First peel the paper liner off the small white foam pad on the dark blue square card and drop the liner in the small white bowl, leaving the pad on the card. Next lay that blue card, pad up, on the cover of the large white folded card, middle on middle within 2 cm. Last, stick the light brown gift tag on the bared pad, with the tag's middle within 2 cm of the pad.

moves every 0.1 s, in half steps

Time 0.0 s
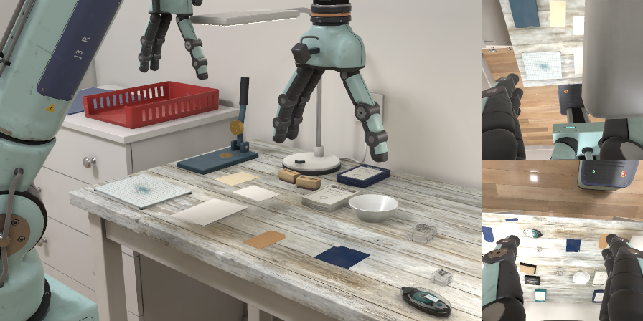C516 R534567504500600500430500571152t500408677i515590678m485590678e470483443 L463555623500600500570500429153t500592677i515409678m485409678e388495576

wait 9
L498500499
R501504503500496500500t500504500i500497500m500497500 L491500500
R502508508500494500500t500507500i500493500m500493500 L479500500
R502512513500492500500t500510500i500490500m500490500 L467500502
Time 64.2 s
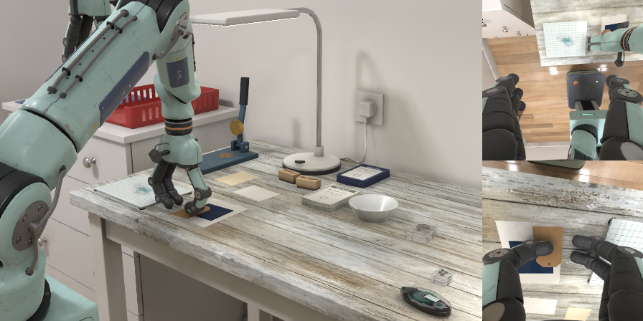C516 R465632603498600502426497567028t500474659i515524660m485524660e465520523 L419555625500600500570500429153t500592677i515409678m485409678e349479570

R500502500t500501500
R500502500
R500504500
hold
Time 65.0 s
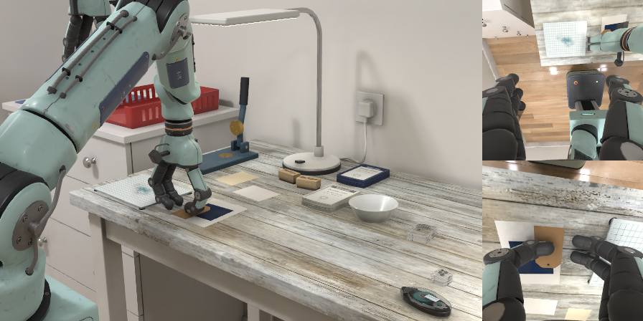C516 R465632603498600502426497567027t500475658i515524660m485524660e465520523 L419555625500600500570500429153t500592677i515409678m485409678e349479570

hold
hold
hold
hold
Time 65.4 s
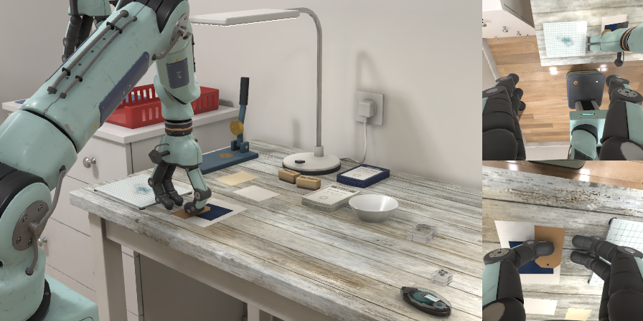C516 R465632603498600502426497567027t500475658i515524660m485524660e465520523 L419555625500600500570500429153t500592677i515409678m485409678e349479570

Rt500499501
hold
hold
hold
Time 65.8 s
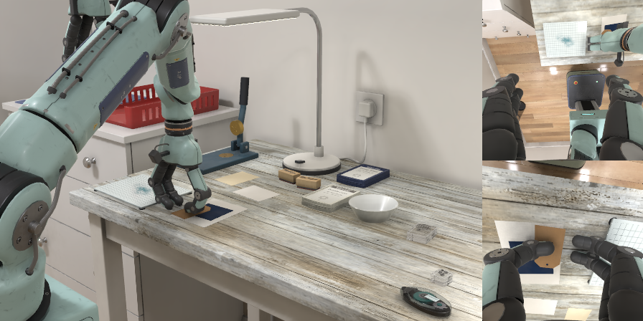C516 R465632603498600502426497567027t500475658i515524660m485524660e465520523 L419555625500600500570500429153t500592677i515409678m485409678e349479570

hold
Rt500499502
hold
hold
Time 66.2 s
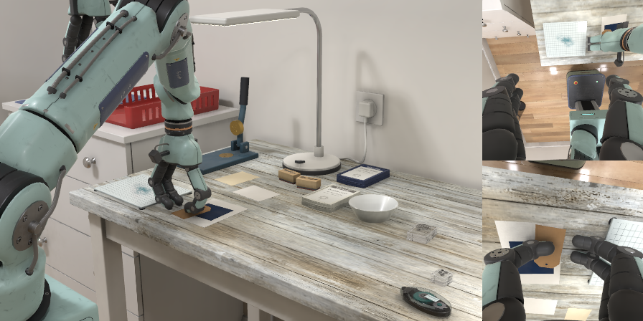C516 R465632603498600502426497567027t500475659i515524660m485524660e465520523 L419555625500600500570500429153t500592677i515409678m485409678e349479570

hold
hold
hold
hold
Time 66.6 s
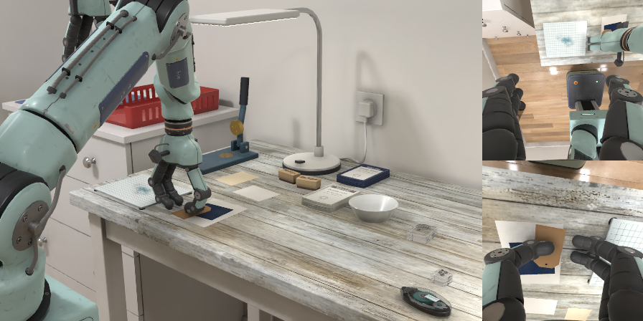C516 R465632603498600502426497567027t500475659i515524660m485524660e465520523 L419555625500600500570500429153t500592677i515409678m485409678e349479570

Rt500498501
hold
hold
hold
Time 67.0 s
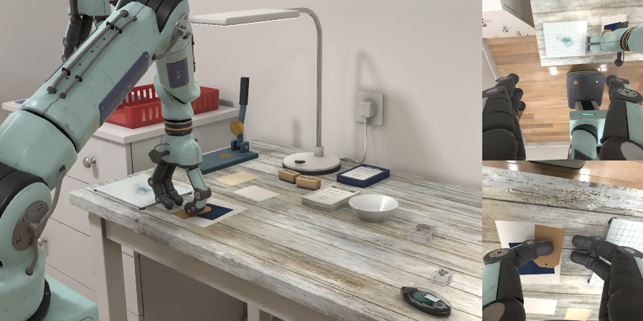C516 R465632603498600502426497567028t500474659i515524660m485524660e465520523 L419555625500600500570500429153t500592677i515409678m485409678e349479570

Rt500499500
hold
hold
hold
